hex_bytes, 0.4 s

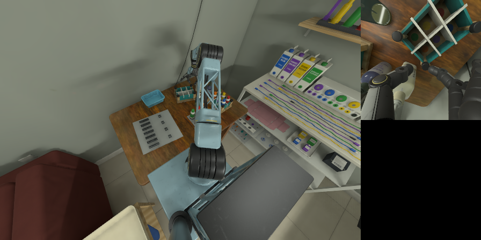R 125 804 1026, -1 100 1, -87 -1 50, 36, tips 0 -30 175, 30 120 161, 0 29 178, -30 120 161. Camera 948, 0 82 57, 100 0 0

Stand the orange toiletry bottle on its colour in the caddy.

AAE5065D67FC7FC6FDC1880080080080080B7F48008008008008177E5
